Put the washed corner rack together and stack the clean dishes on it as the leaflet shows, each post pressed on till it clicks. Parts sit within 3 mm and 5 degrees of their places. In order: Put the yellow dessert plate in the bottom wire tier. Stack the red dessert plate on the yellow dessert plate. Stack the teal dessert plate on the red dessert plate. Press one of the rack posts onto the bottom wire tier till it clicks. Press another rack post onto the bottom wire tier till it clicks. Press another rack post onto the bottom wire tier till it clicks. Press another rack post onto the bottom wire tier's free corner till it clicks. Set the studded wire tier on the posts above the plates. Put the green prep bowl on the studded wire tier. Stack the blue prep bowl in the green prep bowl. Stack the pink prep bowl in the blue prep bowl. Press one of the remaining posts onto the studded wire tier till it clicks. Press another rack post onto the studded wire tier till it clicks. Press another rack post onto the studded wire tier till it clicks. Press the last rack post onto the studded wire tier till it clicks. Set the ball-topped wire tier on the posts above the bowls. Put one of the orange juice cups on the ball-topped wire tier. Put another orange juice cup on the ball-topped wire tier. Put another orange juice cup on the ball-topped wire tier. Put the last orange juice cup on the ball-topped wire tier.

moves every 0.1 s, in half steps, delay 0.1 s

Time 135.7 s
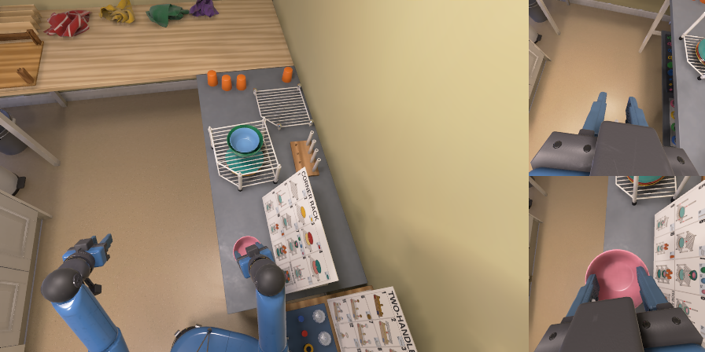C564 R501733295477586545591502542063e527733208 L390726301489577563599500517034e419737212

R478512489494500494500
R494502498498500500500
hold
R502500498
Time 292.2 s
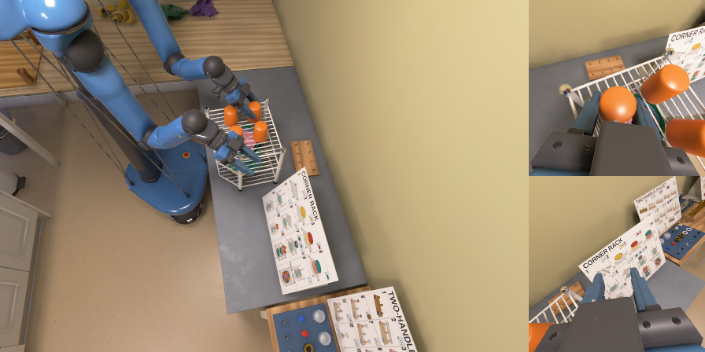C564 R507700356580550467461500408044e408727397 L507721429568571478469501405052e419722488

hold
hold
hold
hold
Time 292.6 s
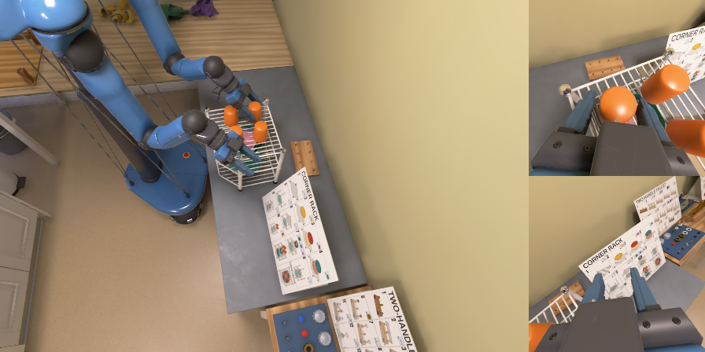C564 R507700356580550467461500408044e408727397 L508721429567571479469500405068e419722488

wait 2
L493478503
L487454504
L482436507
L475426512
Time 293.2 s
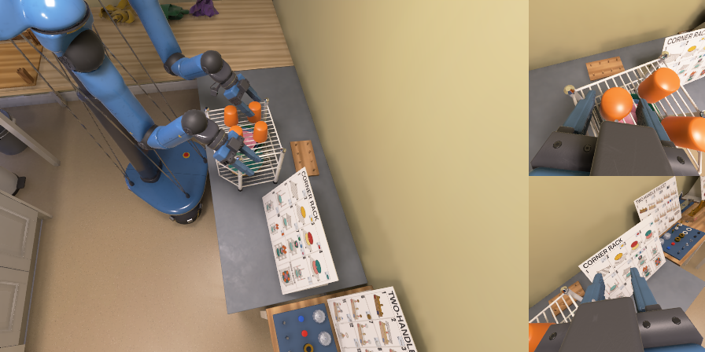C564 R507700356580550467461500408044e408727397 L506714429567571478469500405068e420721487

L464434528
L455448547500500502526
L444464563
L438476570
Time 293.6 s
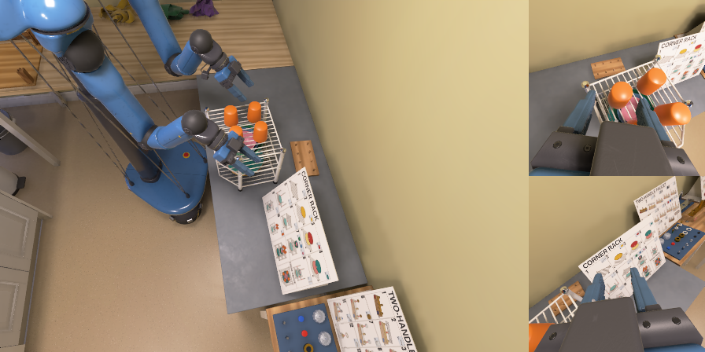C564 R507700355580550467461500408044e408727397 L497701437567571478469500405068e421720485

L446484561
L461490544502498500500
L482496521
hold
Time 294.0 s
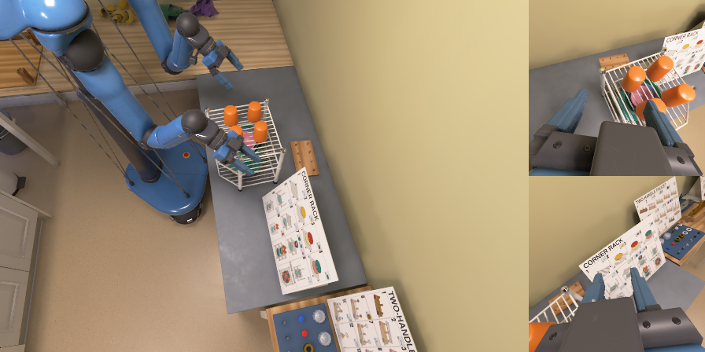C564 R507700356580550467461500408044e408727397 L486697449567571478469500405094e416723491

hold
L500500500
hold
hold
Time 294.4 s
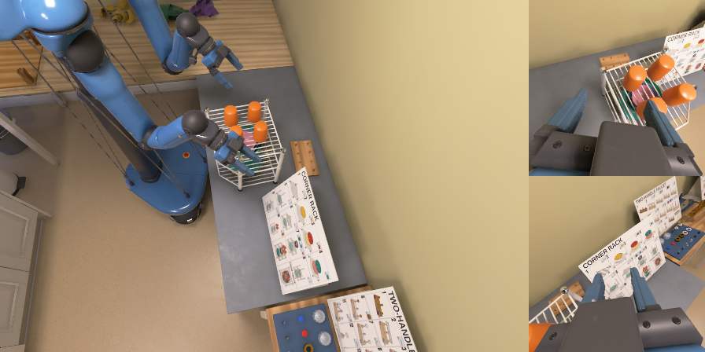C564 R508700355580550467461500408044e408727397 L486697449567571479470500405094e416723491

hold
hold
hold
hold
hold
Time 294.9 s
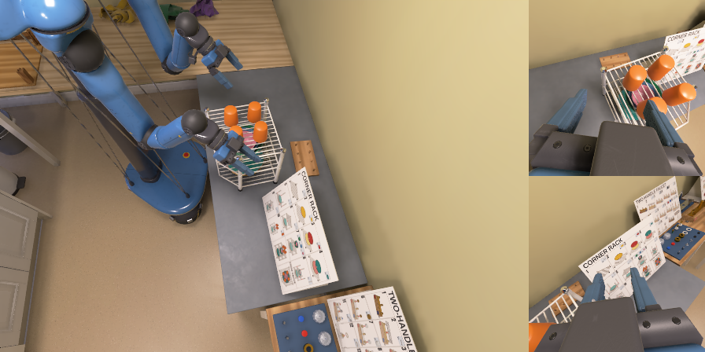C564 R507700356580550467461500408044e408727397 L486697449567571479470500405094e416723491

hold
hold
hold
hold
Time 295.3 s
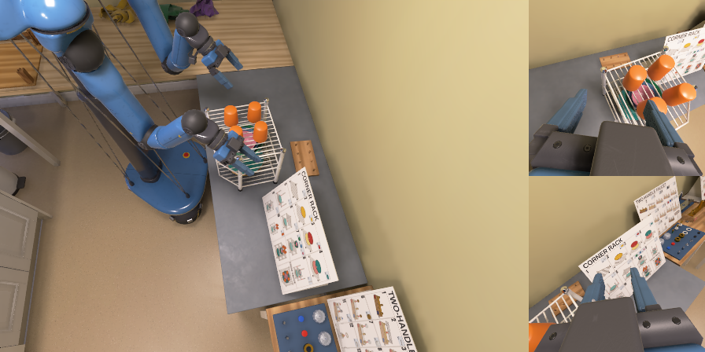C564 R507700356580550467461500408044e408727397 L486697449567571479470500405094e416723491

hold
hold
hold
hold
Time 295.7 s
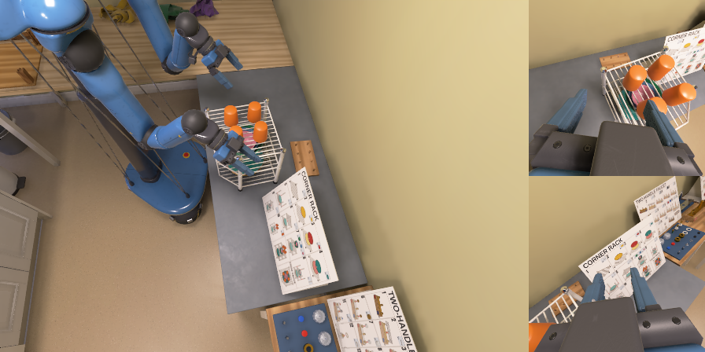C564 R507700356580550467461500408044e408727397 L486697449567571479470500405094e416723491

done
